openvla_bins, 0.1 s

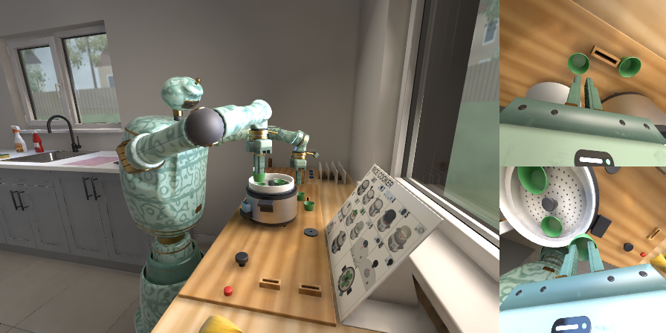R 35 17 829, 2 97 24, 42 21 -88, 20. L 240 77 1107, 2 97 24, -3 24 -97, 9. Base. Camera 457, -3 -97 -24

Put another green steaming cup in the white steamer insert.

137 136 138 128 122 127 55 129 135 131 128 126 127 22 128 128 128
